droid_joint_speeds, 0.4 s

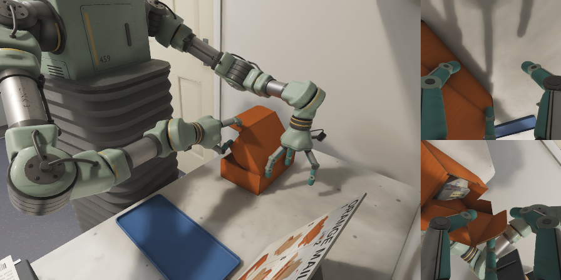R joints 53 28 -89 113 38 -19 7, 401 135 174, 17 94 -31, -25 34 91, 65, tips 0 -37 147, 40 23 144, -32 19 146. L joints 56 20 -51 62 93 -111 -125, 595 174 61, -2 -14 -99, 98 -18 0, 123, tips 0 68 146, 59 -34 147, -61 -38 145. Torso joints 396. Base. Camera 725 -497 538, -46 74 -49, 85 52 -1

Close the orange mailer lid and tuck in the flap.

[0.00, 0.01, 0.16, 0.06, 0.32, -0.17, 0.45, 0.58, 0.000, 0.007, 0.001, -0.024, -0.007, 0.005, 0.000, 0.000, 0.000, 0.00, 0.00, 0.00, 0.00, 0.00, 0.00, 0.00, 0.16, 0.000, 0.000, 0.000, 0.000, 0.000, 0.000, 0.002, 0.013, 0.002, 0.000, 0.000, 0.000, 0.000]
